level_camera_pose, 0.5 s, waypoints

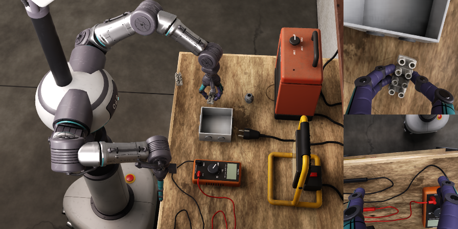R -106 1370 690, 0 100 0, 11 0 99, 83, tips 0 -50 96, 8 49 97, -8 49 97. L 44 1452 1032, 2 98 -18, -100 2 1, 18, tips 0 16 96, 8 -11 97, -8 -15 97. Camera 1492, -5 83 55, 100 6 0
R474843422500600500511500599083t500500500i500500500m500500500 L511863508502598482400502501018t500500500i500500500m500500500

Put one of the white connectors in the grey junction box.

L503852490500599483405495470003t500488496i500511496m500509497
